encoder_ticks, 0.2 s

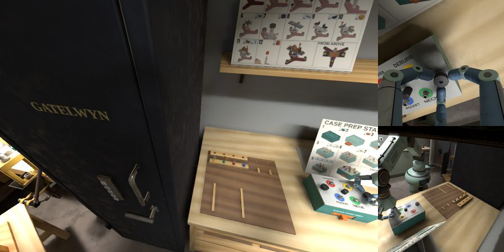R joints 45 53 60 4 63 103, 458 -459 952, 0 0 -100, -86 -51 0, 30, tips 0 -23 132, 20 11 133, -20 12 133. Torso joints 305. Base. Camera 53 227 1567, 74 15 -65, 20 -98 0
2555,2650,2730,2096,2768,3219,30,0,-23,132,20,11,133,-20,12,133,305,0,0,2048

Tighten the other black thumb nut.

2555,2650,2730,2097,2768,3221,20,0,-18,133,15,9,133,-16,9,133,305,0,0,2048
